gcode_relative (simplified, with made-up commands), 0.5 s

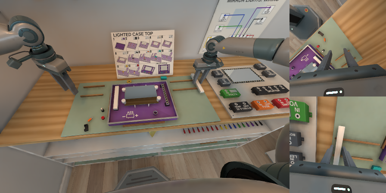R 638 -453 35, 0 0 -100, 5 100 0, 38. L 552 283 172, 0 0 -100, 56 83 0, 50. Base. Camera 131 -12 574, 63 -10 -77, -15 -99 0

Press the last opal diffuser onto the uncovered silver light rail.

T1 G91 G1 X-0.3 Y1.3 Z2.2 A0.0 B-0.4 C0.0 S0.0
